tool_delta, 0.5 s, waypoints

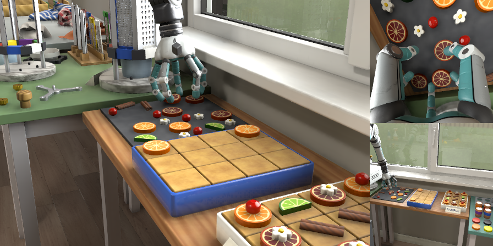R -11 350 1158, 15 97 -17, -66 23 72, 93, tips 0 -54 147, 51 -16 146, 32 44 147, -32 44 147, -51 -16 146. Base. Camera 400, 0 35 94, 100 1 0

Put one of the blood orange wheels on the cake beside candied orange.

R500497491500500500499t500500499i501500500m499501500r501500500l499500500 B500500500
